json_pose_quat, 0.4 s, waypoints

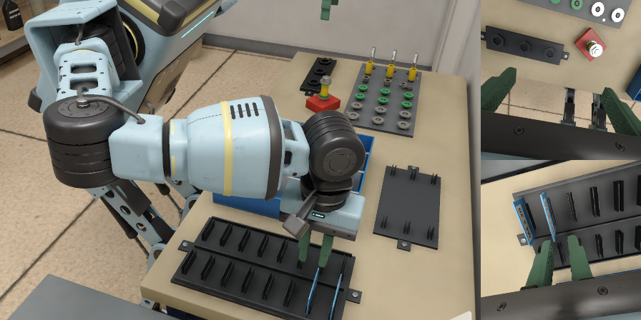R 548 -416 86, -1 0 -100, -100 1 1, 20. L 419 260 245, -1 0 -100, 0 -100 0, 110. Base. Camera 605 -908 631, -27 75 -60, 94 34 0
{"right": {"position": [0.548, -0.416, 0.086], "rotation": [0.003, 0.704, -0.711, -0.004], "gripper": 0.020}, "left": {"position": [0.419, 0.260, 0.245], "rotation": [0.001, -1.000, -0.001, 0.003], "gripper": 0.110}, "base": [0.000, 0.000, 0.000]}

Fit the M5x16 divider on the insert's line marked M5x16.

{"right": {"position": [0.557, -0.445, 0.079], "rotation": [0.005, 0.704, -0.710, -0.003]}, "left": {"rotation": [0.001, -1.000, -0.001, 0.000]}}
